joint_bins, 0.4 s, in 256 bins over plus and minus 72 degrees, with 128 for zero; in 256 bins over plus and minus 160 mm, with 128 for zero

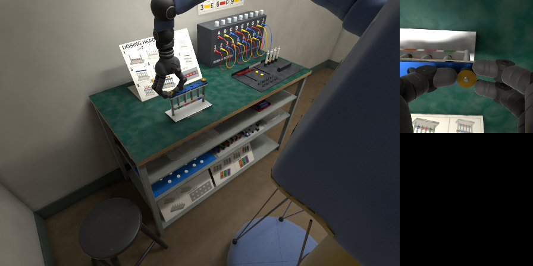R joints 108 10 -112 98 -69 15 94, 726 94 941, -1 -1 -100, 11 99 -1, 20, tips 0 -23 159, 15 17 160, -15 21 161. Torso joints 669. Base. Camera 25 554 1474, 54 -49 -68, -67 -74 -1

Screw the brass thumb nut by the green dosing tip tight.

132 126 122 128 135 131 59 45 128 127 127 128 131 128 128 129 127 128 128 128 128
